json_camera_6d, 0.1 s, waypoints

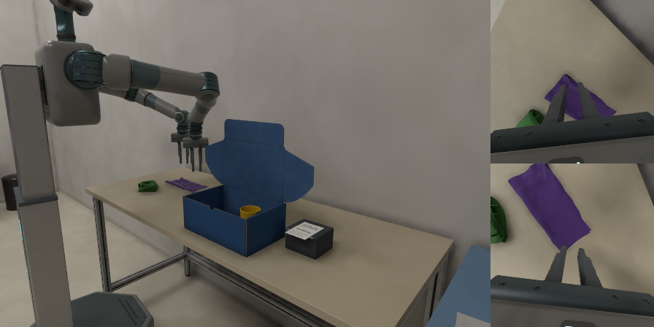R -254 30 1704, 0 97 23, 100 -1 6, 26. L -355 -12 1887, 0 97 23, 100 -2 7, 26. Base. Camera 528, 0 -97 -23
{"right": {"position": [-0.254, 0.030, 1.704], "rotation": [-0.060, -0.232, 0.971, 0.998, -0.012, 0.059], "gripper": 0.026}, "left": {"position": [-0.355, -0.012, 1.887], "rotation": [-0.068, -0.228, 0.971, 0.998, -0.015, 0.066], "gripper": 0.026}, "base": [0.000, 0.000, 0.000]}

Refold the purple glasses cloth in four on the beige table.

{"right": {"position": [-0.256, 0.033, 1.703], "rotation": [-0.034, -0.231, 0.972, 0.999, -0.005, 0.033], "gripper": 0.026}, "left": {"position": [-0.351, -0.009, 1.884], "rotation": [-0.042, -0.227, 0.973, 0.999, -0.009, 0.041], "gripper": 0.026}, "base": [0.000, 0.000, 0.000]}
